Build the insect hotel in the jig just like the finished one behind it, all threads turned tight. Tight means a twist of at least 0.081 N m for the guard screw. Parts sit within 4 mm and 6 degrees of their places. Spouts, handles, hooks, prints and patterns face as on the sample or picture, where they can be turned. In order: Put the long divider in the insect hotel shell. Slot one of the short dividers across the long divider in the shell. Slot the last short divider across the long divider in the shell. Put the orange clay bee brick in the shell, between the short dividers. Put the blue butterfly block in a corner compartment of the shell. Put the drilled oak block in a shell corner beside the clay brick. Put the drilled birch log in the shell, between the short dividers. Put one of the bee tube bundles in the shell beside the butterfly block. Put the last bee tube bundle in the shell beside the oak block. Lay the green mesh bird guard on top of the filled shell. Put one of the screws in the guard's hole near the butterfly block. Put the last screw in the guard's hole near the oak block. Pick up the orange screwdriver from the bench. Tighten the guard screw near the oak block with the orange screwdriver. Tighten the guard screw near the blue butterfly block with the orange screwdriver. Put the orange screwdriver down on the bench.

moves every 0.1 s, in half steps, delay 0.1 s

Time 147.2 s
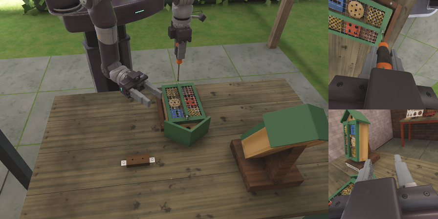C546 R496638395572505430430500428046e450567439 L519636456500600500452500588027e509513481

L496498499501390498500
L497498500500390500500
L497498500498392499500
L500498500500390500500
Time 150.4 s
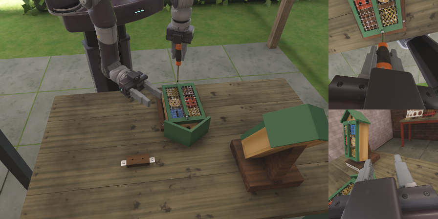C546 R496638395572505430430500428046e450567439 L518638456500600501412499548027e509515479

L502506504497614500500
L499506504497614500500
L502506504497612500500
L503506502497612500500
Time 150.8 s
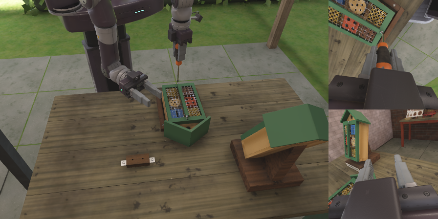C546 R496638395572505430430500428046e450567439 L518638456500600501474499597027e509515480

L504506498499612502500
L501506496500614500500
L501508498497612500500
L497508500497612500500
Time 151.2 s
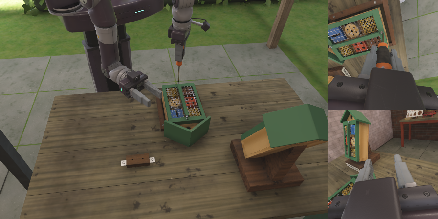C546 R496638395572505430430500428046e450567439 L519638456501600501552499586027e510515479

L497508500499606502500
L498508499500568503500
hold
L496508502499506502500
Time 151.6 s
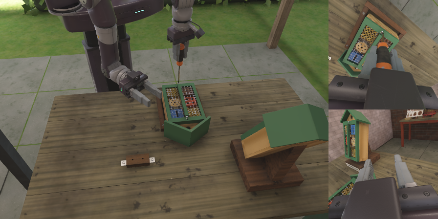C546 R496638395572505430430500428046e450567439 L519638455501600501586499551027e510515479

hold
hold
hold
hold
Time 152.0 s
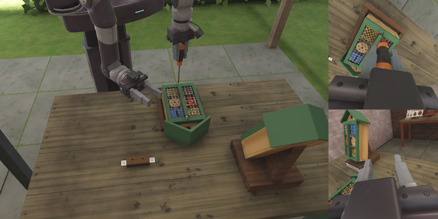C546 R496638395572505430430500428046e450567439 L519638455501600501587499550027e509515479

hold
hold
hold
hold
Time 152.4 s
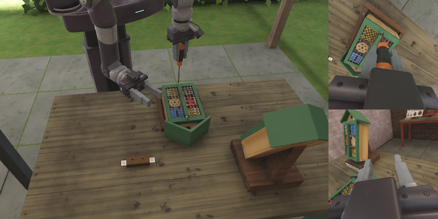C546 R496638395572505430430500428046e450567439 L519638455501600501587499550027e509515479

hold
hold
L499506504499494502500
L499504504499490502500
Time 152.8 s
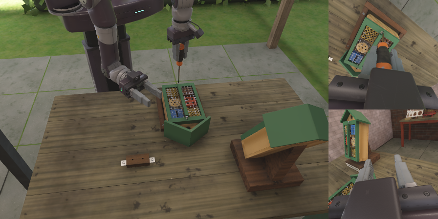C546 R496638395572505430430500428046e450567439 L519638455501600500586499551027e510515479

L502496501500492503500
L502488501
L499476502
L496472505498498499500
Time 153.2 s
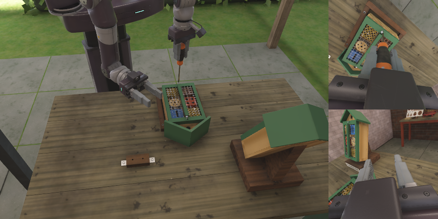C546 R496638395572505430430500428046e450567439 L520635455500600501584500555027e510513481

L496480505498490499500
L498490503500482500500
L500498503500476500500
L502502501500468500500
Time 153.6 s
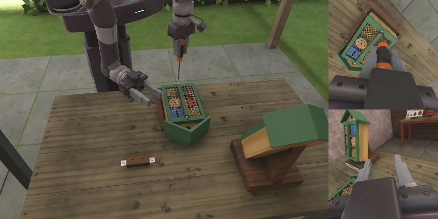C546 R496638395572505430430500428046e450567439 L519633456500600500577500564027e509511483

L500502503500440500500
L498498503500410500500
L496498502501392498500
L497498500501390498500
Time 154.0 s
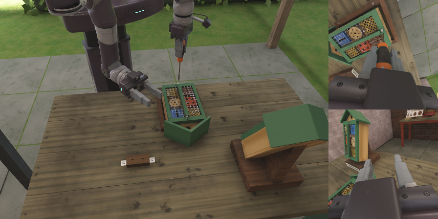C546 R496638395572505430430500428046e450567439 L520633456500600500530500596027e509511483

L500498500500388500500
L500498500500388500500
L500500503500390500500
L497498500501388498500
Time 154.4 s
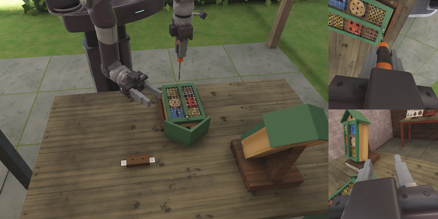C546 R496638395572505430430500428046e450567439 L520633456500600500451500587027e509512482

L497498500501388498500
L499498502500390500500
L498500503498390499500
L500498503500388500500
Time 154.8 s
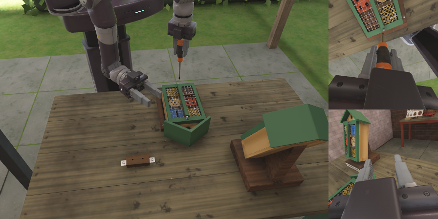C546 R496638395572505430430500428046e450567439 L520633456500600500403500524027e509512482

L500498503500388500500
L499498502500390500500
L497498500501390498500
L499498502500388500500
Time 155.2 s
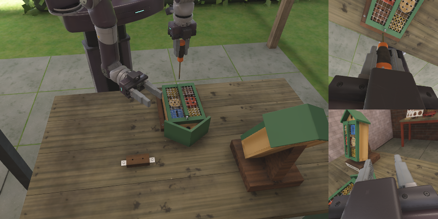C546 R496638395572505430430500428046e450567439 L520633456500600501415500447027e509512482

L498498503498388499500
L498498503498388499500
L499498502500388500500
L499498502500388500500
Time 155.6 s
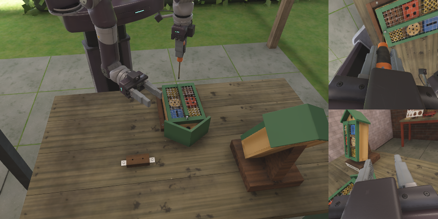C546 R496638395572505430430500428046e450567439 L520633456500600500481500402027e509512483

L498498499501390498500
L498498499501390498500
L499498502500388500500
L498498503498388499500
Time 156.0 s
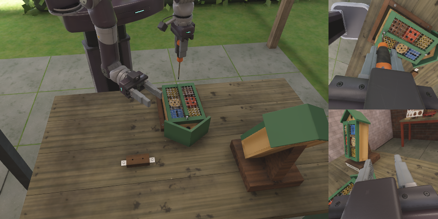C546 R496638395572505430430500428046e450567439 L520633456500600501558501418027e509512482

L499498504498388499500
L499498502501390498500
L497498500501390498500
L500498500500396500500
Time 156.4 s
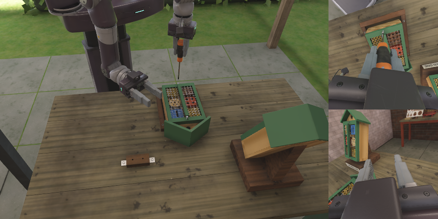C546 R496638395572505430430500428046e450567439 L519633456500600501599500485027e509512482

L499498502498432499500
hold
hold
L499498502500500500500
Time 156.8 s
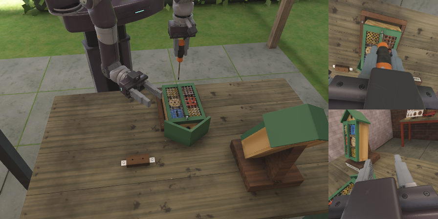C546 R496638395572505430430500428046e450567439 L519633456500600500599500515027e509512483

L499500502
L498506499
L497514498
L495518496
L495518496
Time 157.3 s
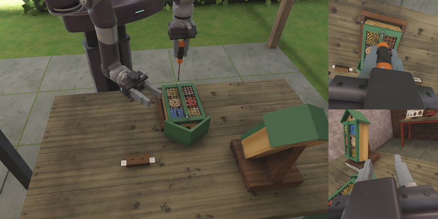C546 R496638395572505430430500428046e450567439 L519636455500600500599500515027e509514480

L498514499
L500510503
L501504506
L502504507
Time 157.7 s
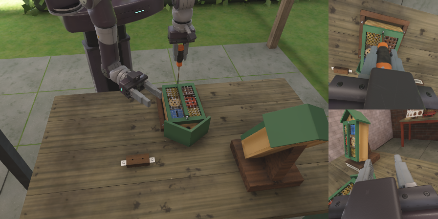C546 R496638395572505430430500428046e450567439 L519638455500600500599500515027e510515479

L501504506
hold
hold
hold
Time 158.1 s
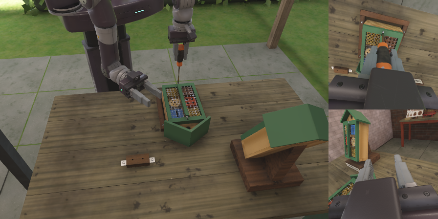C546 R496638395572505430430500428046e450567439 L519638455500600500599500515027e510515479

hold
hold
hold
hold
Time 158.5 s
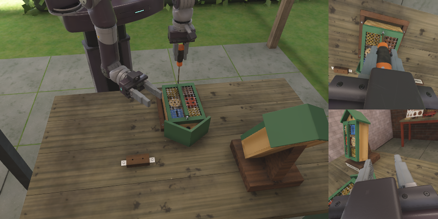C546 R496638395572505430430500428046e450567439 L519638455500600500599500515027e510515479

hold
hold
hold
hold
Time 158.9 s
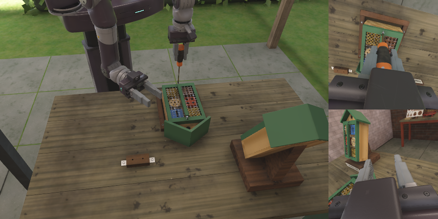C546 R496638395572505430430500428046e450567439 L519638455500600500599500515027e510515479

hold
hold
hold
hold
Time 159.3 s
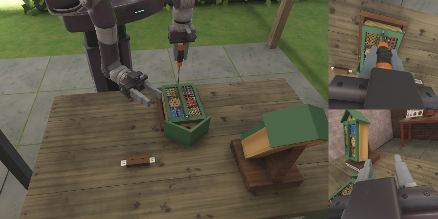C546 R496638395572505430430500428046e450567439 L519638455500600500599500515027e510515479

hold
hold
hold
hold
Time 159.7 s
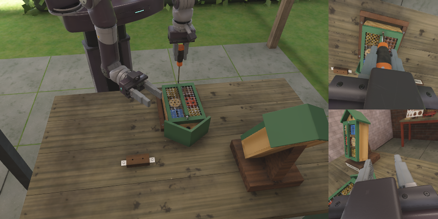C546 R496638395572505430430500428046e450567439 L519638455500600500599500515027e510515479

hold
hold
hold
hold
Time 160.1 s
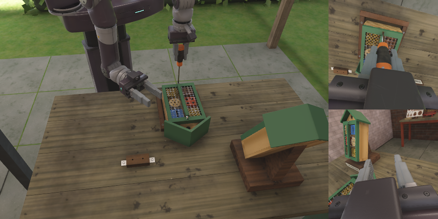C546 R496638395572505430430500428046e450567439 L519638455500600500599500515027e510515479

hold
hold
hold
hold
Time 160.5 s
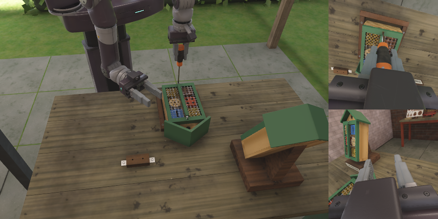C546 R496638395572505430430500428046e450567439 L519638455500600500599500515027e510515479

hold
hold
hold
hold
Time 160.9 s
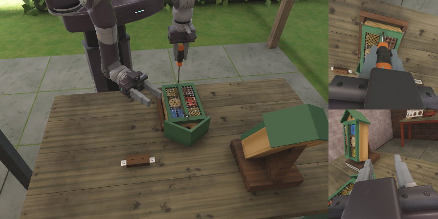C546 R496638395572505430430500428046e450567439 L519638455500600500599500515027e510515479

hold
hold
hold
hold
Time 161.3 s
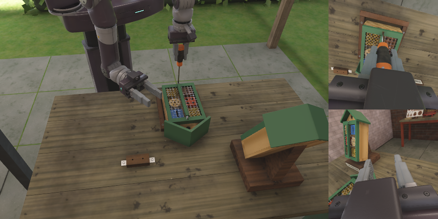C546 R496638395572505430430500428046e450567439 L519638455500600500599500515027e510515479

hold
hold
L500502500500544500500
L500502500500588500500
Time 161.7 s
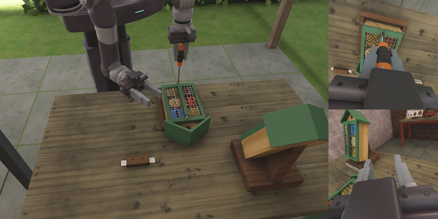C546 R496638395572505430430500428046e450567439 L519638455500600500599500512027e510515479

L502502501499608502500
L500502500499610502500
L497502500498610499500
L497502500498610499500
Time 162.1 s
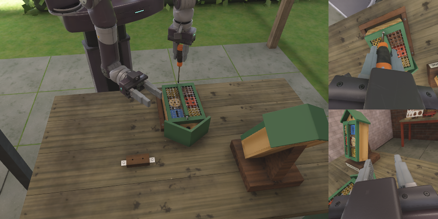C546 R496638395572505430430500428046e450567439 L519638455500600501580501440027e510516479

L501502498499608502500
L500502500499610502500
L499502502497610500500
L496502499498608499500
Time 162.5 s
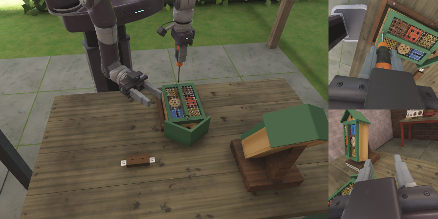C546 R496638395572505430430500428046e450567439 L519638455500600501514501401027e510516479

L498502496500610500500
L498502499499610502500
L499502502496610502500
L496502502497610500500
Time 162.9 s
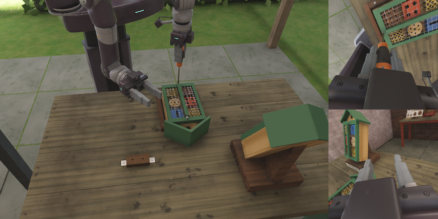C546 R496638395572505430430500428046e450567439 L519639455500600501440501420027e510516479

L497502500497610500500
L497502500499608502500
L497502500499608502500
L496502502497610500500
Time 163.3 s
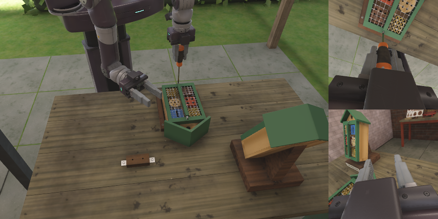C546 R496638395572505430430500428046e450567439 L519639455500600501401500486027e510516479

L496502502497610500500
L499502502499610502500
L499502502499610502500
L499502502499610502500
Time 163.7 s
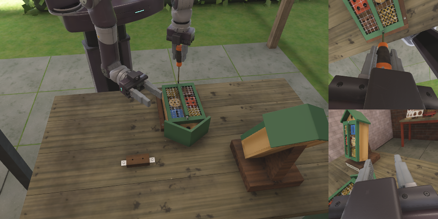C546 R496638395572505430430500428046e450567439 L519639455500600501420500561027e510516479

L499502502499610502500
L499502502499610502500
L499502502499610502500
L500502503499610502500
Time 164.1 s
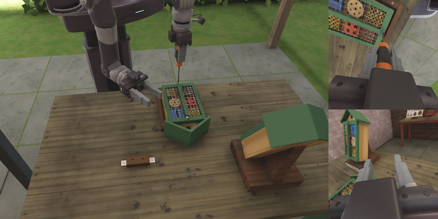C546 R496638395572505430430500428046e450567439 L519639456500600501486499599027e510516479

L500502503499610502500
L499502504497610500500
L498502503498608499500
L500502500500602500500
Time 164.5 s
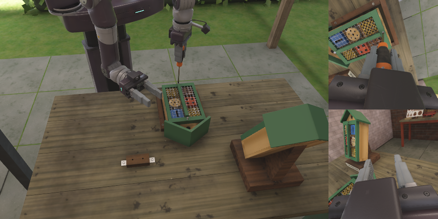C546 R496638395572505430430500428046e450567439 L519639456500600500561500579027e510516479

L500502500500566500500
L500502500500526500500
hold
hold
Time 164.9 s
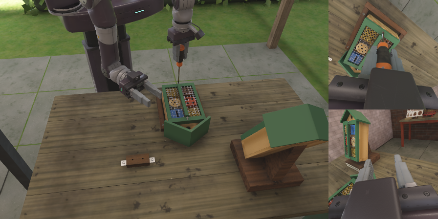C546 R496638395572505430430500428046e450567439 L519639455500600501586499550027e510516479

L498492503498496499500
L496484505498486499500
L498484503500450500500
L498492503500414500500
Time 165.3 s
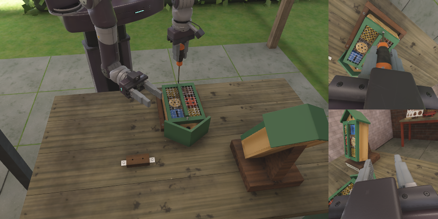C546 R496638395572505430430500428046e450567439 L519637456501600500584499554027e509515480

L499496502500394500500
L499498502500392500500
L497498500500392500500
L496498499501390498500
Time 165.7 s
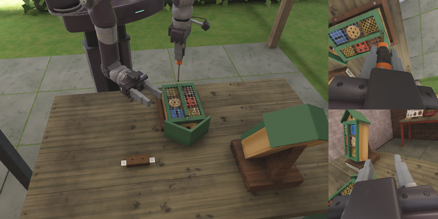C546 R496638395572505430430500428046e450567439 L519637456500600500521500598027e509514481

L496498499501390498500
L499498502500390500500
L499498502500390500500
L499498502500390500500
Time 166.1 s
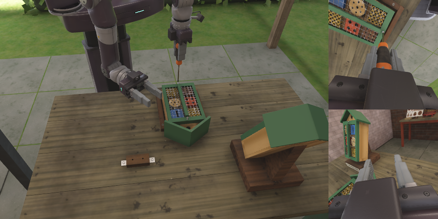C546 R496638395572505430430500428046e450567439 L519637456500600500444500583027e509514480

L497498498501392498500
L498498499501390498500
L499498502498390499500
L499500502498388499500
